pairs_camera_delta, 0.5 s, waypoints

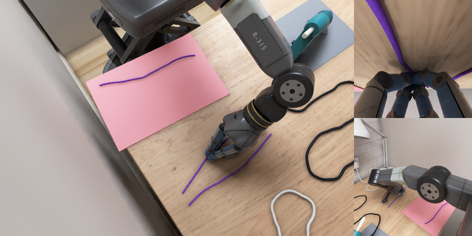R 83 78 630, -54 59 59, -5 68 -73, 0, tips 0 -6 122, 7 0 122, 0 7 128, -7 0 128. Camera 1515, 0 -32 -95

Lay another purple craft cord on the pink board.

position x=-1 y=-7 z=-15 rotation rx=+0.6 ry=+0.0 rz=+0.0 grip=+1 thumb thumb_x=+0 thumb_y=+25 thumb_z=-20 index index_x=-36 index_y=+0 index_z=-33 middle middle_x=+0 middle_y=-41 middle_z=-44 ring ring_x=+40 ring_y=+0 ring_z=-43
